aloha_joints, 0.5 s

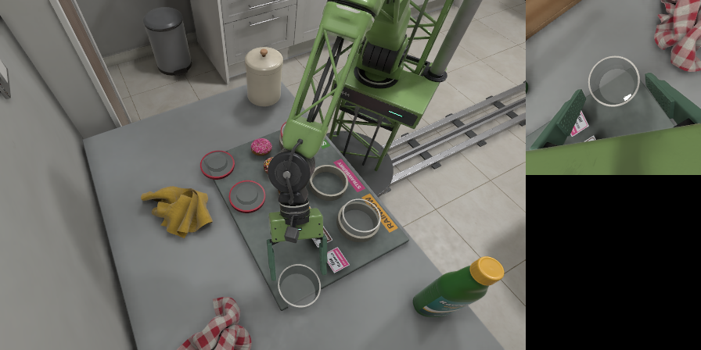R joints -3 37 105 -98 -23 -111, 949 145 90, 49 41 -77, 64 -77 0, 104. Torso joints 632. Camera 1205 221 834, -48 -32 -82, -55 84 0
[-0.059, 0.653, 1.840, -1.703, -0.395, -1.934, 1.00, 0.632]

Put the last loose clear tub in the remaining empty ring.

[-0.074, 0.691, 1.814, -1.663, -0.385, -1.965, 1.00, 0.632]
